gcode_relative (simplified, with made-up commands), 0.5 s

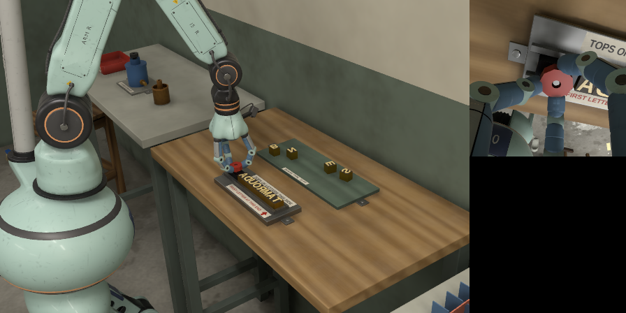R 316 -110 50, -2 1 -100, -27 -96 -1, 22, tips 0 -12 144, 32 0 144, -4 13 144. Base. Camera -288 -1203 756, 43 76 -48, 85 -53 -8

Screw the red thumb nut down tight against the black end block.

G91 G1 X0.7 Y-0.1 Z0.1 A-0.4 B0.1 C-20.7 S24.5
M100 (index) 0.9 -1.7 0.1
M100 (middle) 0.7 1.0 0.1
